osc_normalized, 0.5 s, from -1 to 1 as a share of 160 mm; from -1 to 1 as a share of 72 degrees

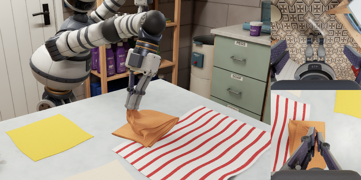R 402 -612 92, -22 -34 -92, -89 45 5, 4. L 344 -8 196, 0 0 -100, 0 -100 0, 120. Camera 543 -1384 451, -15 91 -38, 99 16 -1

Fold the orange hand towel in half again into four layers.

[0.005, -0.038, -0.042, -0.023, 0.012, 0.000, 1.00, 0.000, 0.000, 0.000, 0.000, 0.000, 0.000, -1.00]
